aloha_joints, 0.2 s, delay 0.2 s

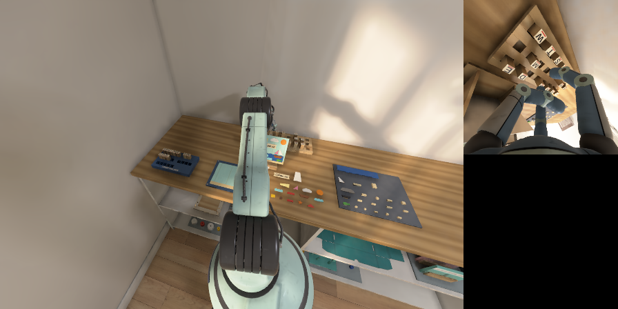R joints 81 68 42 -22 65 86, 4 -730 104, -40 -16 -90, -84 -35 43, 36, tips 0 28 102, 22 13 147, -21 12 147. Torso joints 314. Base. Head -73 46. Camera -8 133 728, 20 -67 -72, -96 -28 0
[1.410, 1.192, 0.736, -0.387, 1.132, 1.499, 0.25, 0.000, 0.028, 0.102, 0.022, 0.013, 0.147, -0.021, 0.012, 0.147, 0.314, 0.000, 0.000, 0.000, -1.283, 0.800]

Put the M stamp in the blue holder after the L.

[1.406, 1.258, 0.731, -0.395, 1.076, 1.528, 0.25, 0.000, 0.028, 0.102, 0.022, 0.013, 0.147, -0.021, 0.012, 0.147, 0.314, 0.000, 0.000, 0.000, -1.281, 0.800]
